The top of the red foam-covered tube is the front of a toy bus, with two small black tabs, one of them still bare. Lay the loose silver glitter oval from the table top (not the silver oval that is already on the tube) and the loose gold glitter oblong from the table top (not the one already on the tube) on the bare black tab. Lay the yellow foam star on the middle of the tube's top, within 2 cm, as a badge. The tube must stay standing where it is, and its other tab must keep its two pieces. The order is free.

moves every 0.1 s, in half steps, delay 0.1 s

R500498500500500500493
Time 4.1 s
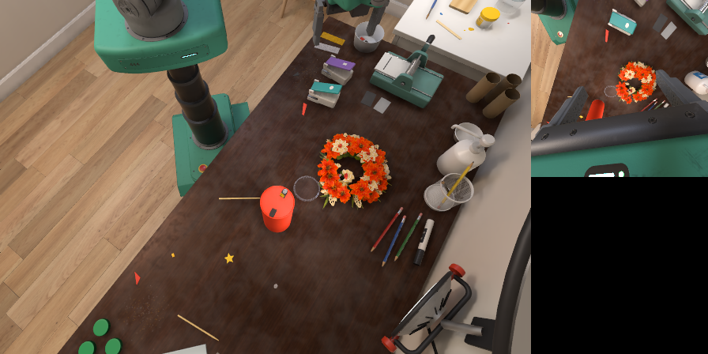C569 R536621377500600500598500519110e487527397

R497498489497494498500
R493496468492486498487
R489496449486480496500
R485496435483474494480
R479494427481472493500
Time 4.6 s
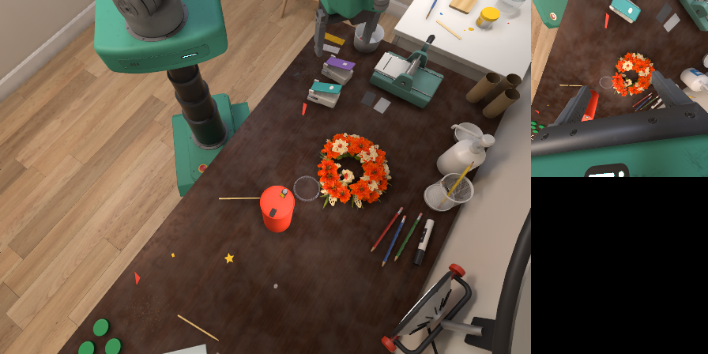C569 R534621368503600493595500531090e485527396

R475494417477472491493
R470494414477472488500
R463494410478474487494
R455496408478478487500
R451494407476482486493
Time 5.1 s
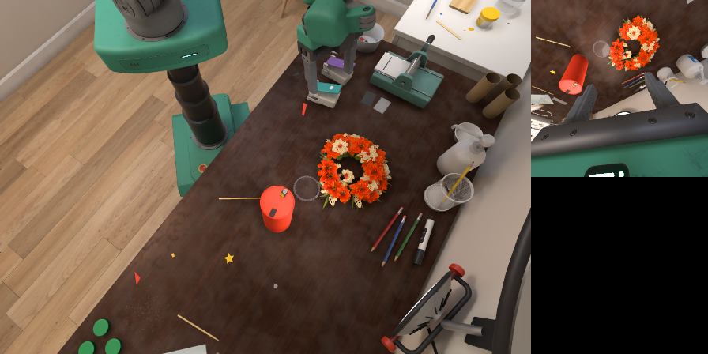C569 R526620344516596476584499554077e474526388

R444494410477484484500
R442494409477488484493
R436496413478496482500
R434494416480504483494
R427494419479510485500
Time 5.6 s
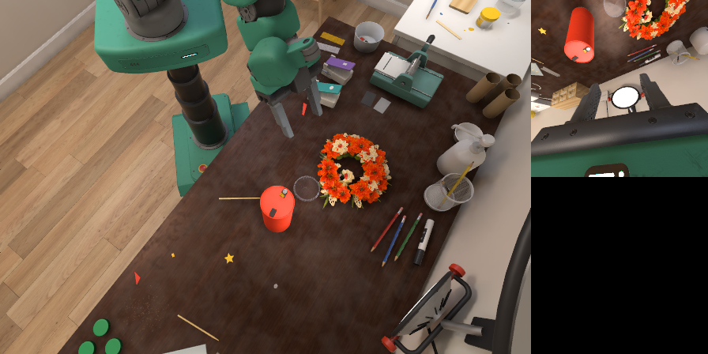C569 R510620319533585459578500563057e455527378

R426496421479516485493
R421500425479518485500
R419512428478518487493
R421524434481514489500
R420536438485510491494
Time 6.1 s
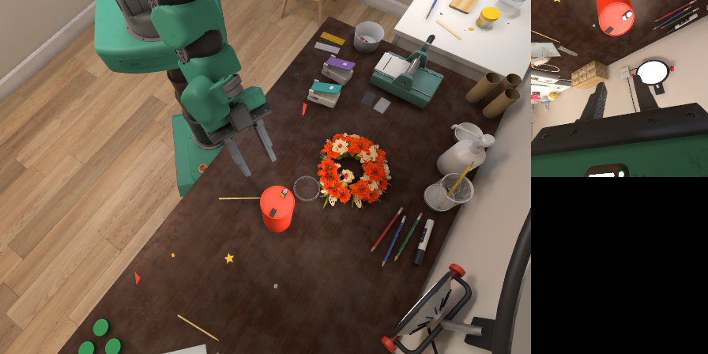C569 R489622297537570439586500551043e446530373

R419546444488508493500e485544456
R423552449490506494493
R424558452493506496500
R424560456497506498493
R422558458498506499500
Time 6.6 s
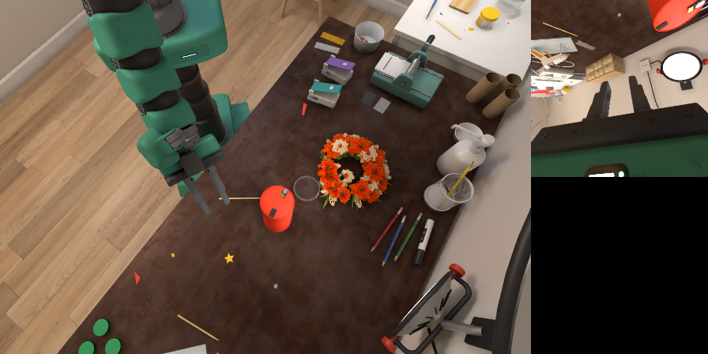C569 R468636282537563431588500547023e439542360

R420562462500506500494
R419560463498506499500
R417560467498506499500
R418564469
R424566471
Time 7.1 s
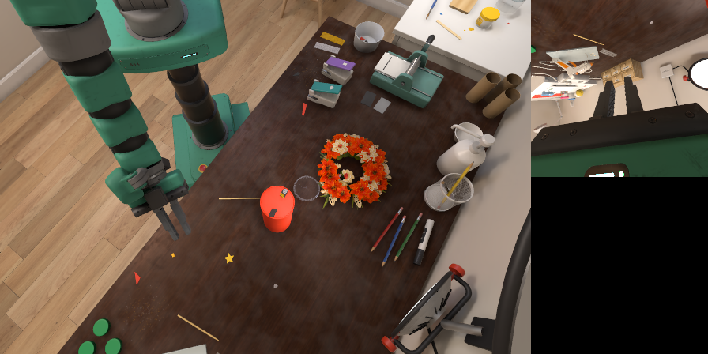C569 R446654272534563430590500543017e425556344

R429574478
R433580483500504500500
R445588490
R460594492497504501500
R476592497499506502500
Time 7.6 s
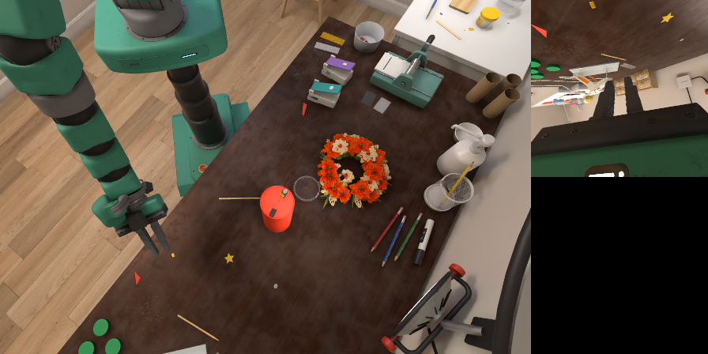C569 R429677266533563429591499542017e410575331

R488582500e507578476
R496570502
R499554502
R499532502
R501510503
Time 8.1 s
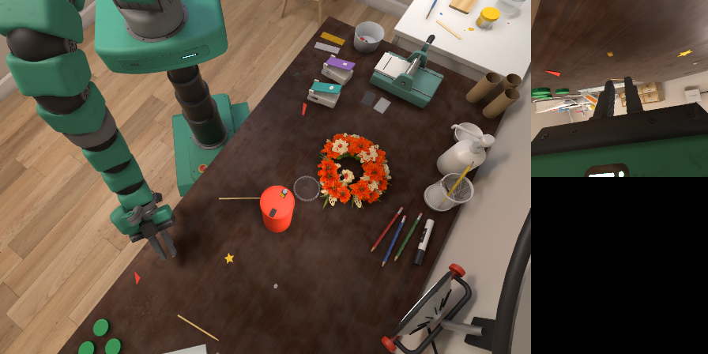C569 R427696266531563429592500540017e410595324

hold
hold
hold
hold
hold
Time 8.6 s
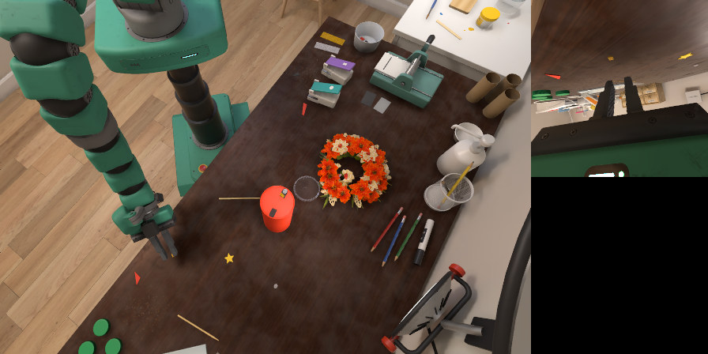C569 R427697266531562428592500540017e410597324

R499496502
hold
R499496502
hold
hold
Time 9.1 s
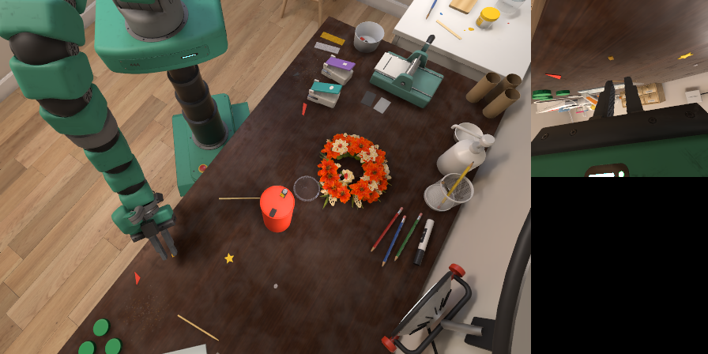C569 R427697266531562428592500540017e410597324

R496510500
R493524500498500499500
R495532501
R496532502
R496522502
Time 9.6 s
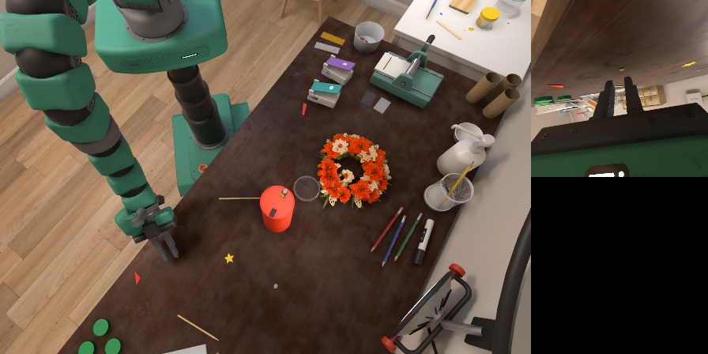C569 R426703266532562428592500540017e408602323

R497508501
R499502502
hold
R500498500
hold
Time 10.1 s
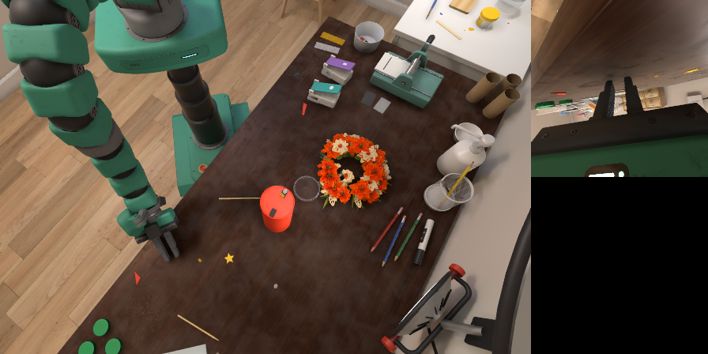C569 R425705266532562428592500540017e408605322

R502494501
R510478499500494500500
R524464496500488500500
R546466493500480500500
R563478491500470500500
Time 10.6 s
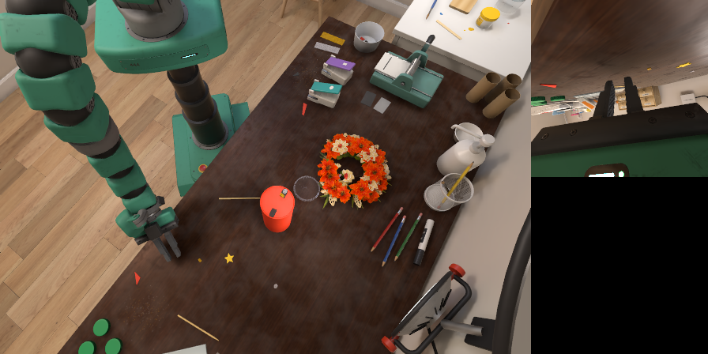C569 R429700265536562430589500546017e409602322

R563494491499470497500
R556504496499472497500
R545506499500478500500
R530502497498486499500
R516500500498492499500
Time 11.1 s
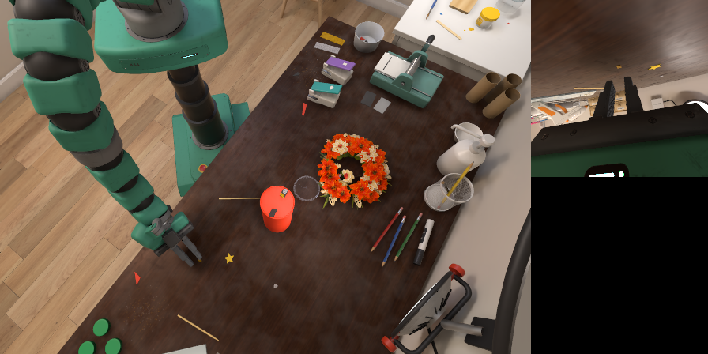C569 R445700263552562441575500566017e412602320

hold
hold
hold
R498514499501502498500
R498528499
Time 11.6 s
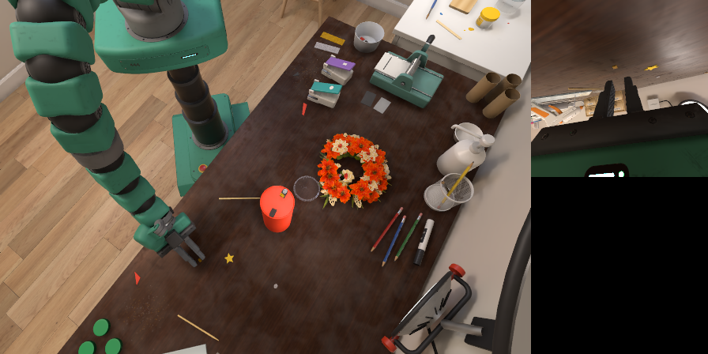C569 R446701263553561442574500568017e412603319

R497524501500502500500
R499510502
hold
hold
R501500503502500501497
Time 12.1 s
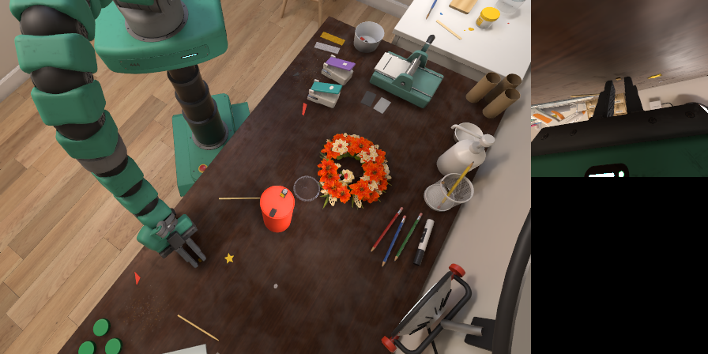C569 R445705263553561441575500567017e411607318

hold
R502500501500500500497
hold
R502500501502500501497
hold
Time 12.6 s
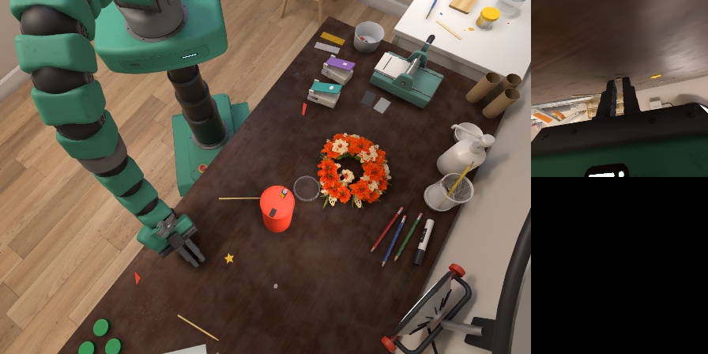C569 R445705263553561441575500566007e411607318

R502500504500500500497
hold
R502500501
hold
hold
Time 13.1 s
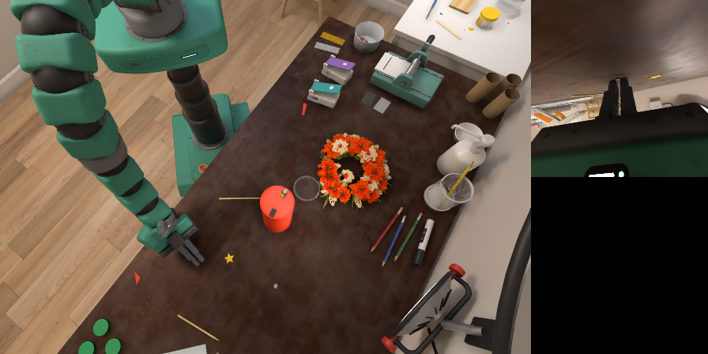C569 R445705263552561441575500566006e411607318

R502500501502500501509
hold
hold
hold
hold
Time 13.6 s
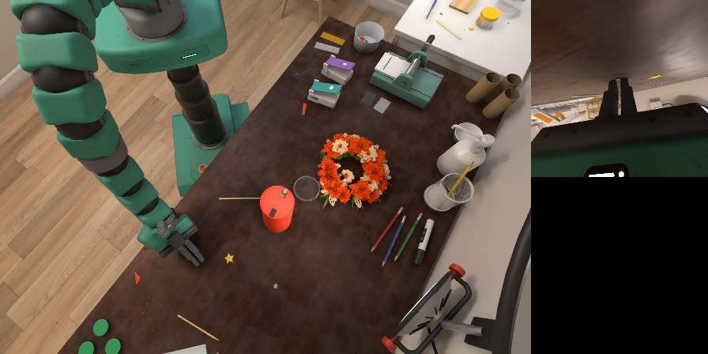C569 R445705263552562441575500566006e412607318

R502478501
R503452502
R512424507501498498500
R526408511
R545404518
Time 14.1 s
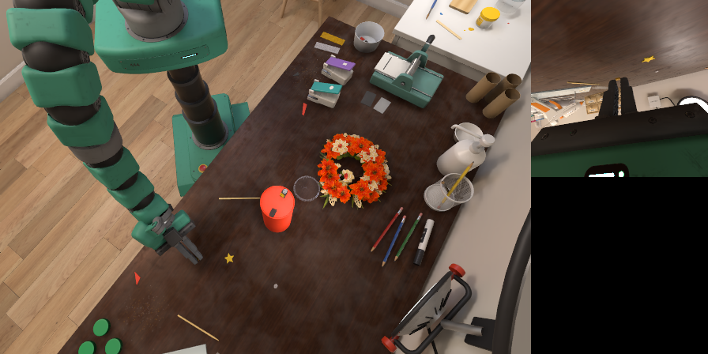C569 R447693264553561441575499566006e414598321

R558410523
R564418529502500501500
R568416531
R570418531502496501500
R570418531500492500500
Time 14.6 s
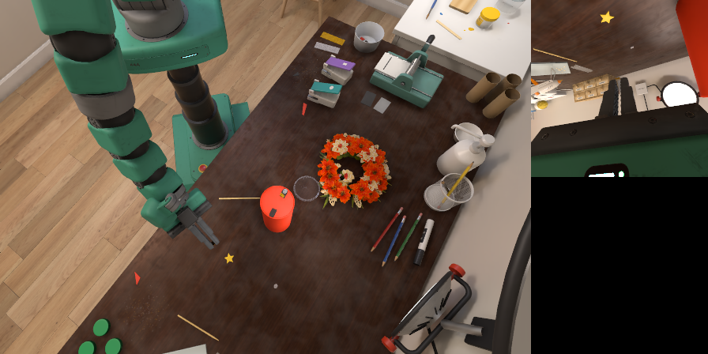C569 R463670271552562441575500566006e430576332

R573426534501482498500
R576434536501470498500
R576452536501464498500
R575466538500462500500
R573480537500470500500
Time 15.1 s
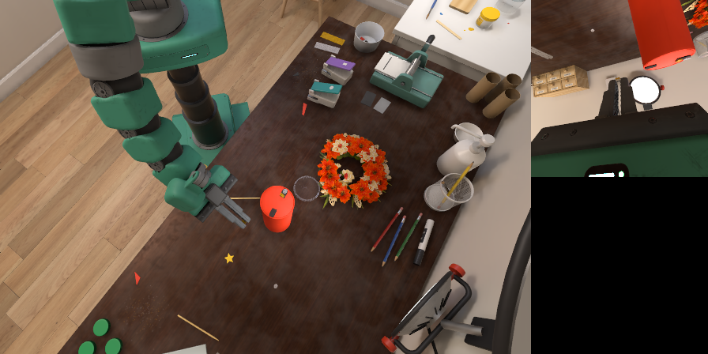C569 R483654280564562455558500582006e439561340

R572490536501480498500
R558494528
R541496520
R522496511500498500500
R507496504
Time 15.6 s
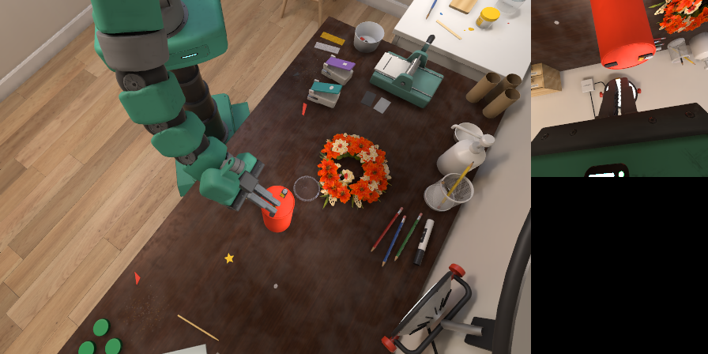C569 R499652288569562463547499588006e448561343

hold
hold
R498508499498496499500
R497518498498494499500
R497522498
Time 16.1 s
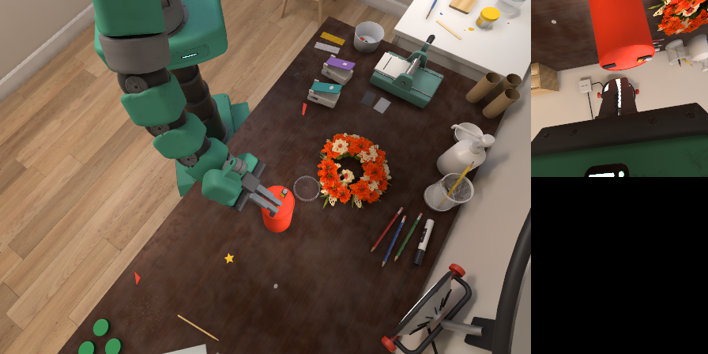C569 R499654287570562465545500589006e449561343

R497518501500498500500
R497512501
R497506501500500500510
R499502502500500500507
hold
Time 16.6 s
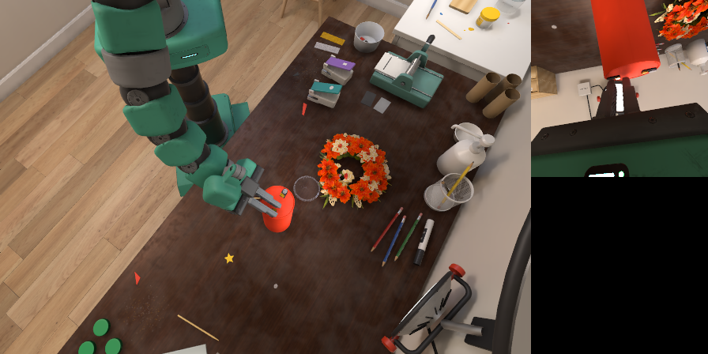C569 R499658287571562466543500590016e448565340

hold
hold
hold
R500474496
R499456486
